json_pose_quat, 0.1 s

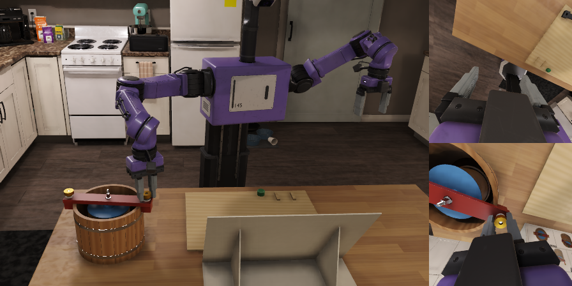R 540 -484 1061, 0 0 -100, -19 98 0, 27. L 480 326 1220, 0 0 -100, 0 -100 0, 94. Base. Camera 1562 -665 1695, -85 32 -41, 34 94 3
{"right": {"position": [0.540, -0.484, 1.061], "rotation": [0.000, -0.094, 0.996, 0.002], "gripper": 0.027}, "left": {"position": [0.480, 0.326, 1.220], "rotation": [0.001, 1.000, 0.000, 0.001], "gripper": 0.094}, "base": [0.000, 0.000, 0.000]}

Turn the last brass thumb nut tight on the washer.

{"right": {"position": [0.540, -0.485, 1.061], "rotation": [0.001, 0.223, 0.975, -0.001], "gripper": 0.021}, "left": {"position": [0.481, 0.326, 1.219]}}
